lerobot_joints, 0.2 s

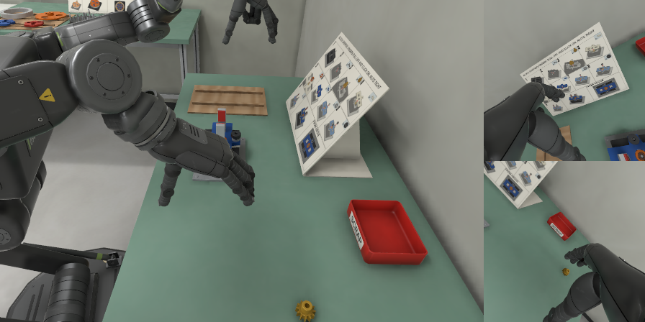R joints 12 118 13 120 101 -60 39, 420 -348 225, 0 0 -100, 100 0 0, 96, tips 15 -12 123, 21 106 124, 4 106 125, -13 107 122, -28 104 102. L joints 106 13 -51 71 52 -108 43, 600 76 315, 0 0 -100, -100 0 0, 96, tips 15 12 123, 23 -106 124, 6 -106 125, -10 -40 67, -21 -39 62. Torso joints 213. Base. Camera 378 -688 557, 22 76 -62, 97 -24 4
{"right_j1.pos": 12.0, "right_j2.pos": 117.7, "right_j3.pos": 13.4, "right_j4.pos": 120.4, "right_j5.pos": 101.1, "right_j6.pos": -60.3, "right_j7.pos": 38.5, "right_grip.pos": 100, "right_thumb_x.pos": 14.9, "right_thumb_y.pos": -12.0, "right_thumb_z.pos": 123.1, "right_index_x.pos": 21.1, "right_index_y.pos": 105.6, "right_index_z.pos": 124.2, "right_middle_x.pos": 3.9, "right_middle_y.pos": 106.3, "right_middle_z.pos": 125.3, "right_ring_x.pos": -12.5, "right_ring_y.pos": 106.7, "right_ring_z.pos": 121.6, "right_little_x.pos": -28.1, "right_little_y.pos": 104.4, "right_little_z.pos": 102.2, "left_j1.pos": 106.1, "left_j2.pos": 12.5, "left_j3.pos": -50.8, "left_j4.pos": 70.9, "left_j5.pos": 52.0, "left_j6.pos": -107.6, "left_j7.pos": 42.7, "left_grip.pos": 100, "left_thumb_x.pos": 15.1, "left_thumb_y.pos": 12.3, "left_thumb_z.pos": 123.0, "left_index_x.pos": 23.2, "left_index_y.pos": -105.6, "left_index_z.pos": 124.3, "left_middle_x.pos": 5.9, "left_middle_y.pos": -106.2, "left_middle_z.pos": 125.3, "left_ring_x.pos": -9.8, "left_ring_y.pos": -40.1, "left_ring_z.pos": 66.9, "left_little_x.pos": -21.4, "left_little_y.pos": -38.7, "left_little_z.pos": 62.1, "t1.pos": 212.8, "forward.pos": 0.0, "left.pos": 0.0, "turn_left.pos": 0.0}

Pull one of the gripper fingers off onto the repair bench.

{"right_j1.pos": 12.0, "right_j2.pos": 117.8, "right_j3.pos": 13.5, "right_j4.pos": 120.4, "right_j5.pos": 101.1, "right_j6.pos": -60.3, "right_j7.pos": 38.5, "right_grip.pos": 100, "right_thumb_x.pos": 14.9, "right_thumb_y.pos": -12.0, "right_thumb_z.pos": 123.1, "right_index_x.pos": 21.1, "right_index_y.pos": 105.6, "right_index_z.pos": 124.3, "right_middle_x.pos": 3.9, "right_middle_y.pos": 106.3, "right_middle_z.pos": 125.3, "right_ring_x.pos": -12.6, "right_ring_y.pos": 106.7, "right_ring_z.pos": 121.6, "right_little_x.pos": -28.2, "right_little_y.pos": 104.3, "right_little_z.pos": 102.2, "left_j1.pos": 105.4, "left_j2.pos": 13.2, "left_j3.pos": -49.9, "left_j4.pos": 72.7, "left_j5.pos": 52.6, "left_j6.pos": -107.7, "left_j7.pos": 43.4, "left_grip.pos": 100, "left_thumb_x.pos": 15.1, "left_thumb_y.pos": 8.3, "left_thumb_z.pos": 124.0, "left_index_x.pos": 24.2, "left_index_y.pos": -98.5, "left_index_z.pos": 125.3, "left_middle_x.pos": 5.9, "left_middle_y.pos": -102.2, "left_middle_z.pos": 125.3, "left_ring_x.pos": -9.9, "left_ring_y.pos": -39.5, "left_ring_z.pos": 66.2, "left_little_x.pos": -21.4, "left_little_y.pos": -38.7, "left_little_z.pos": 60.1, "t1.pos": 212.8, "forward.pos": 0.1, "left.pos": 0.1, "turn_left.pos": 0.0}
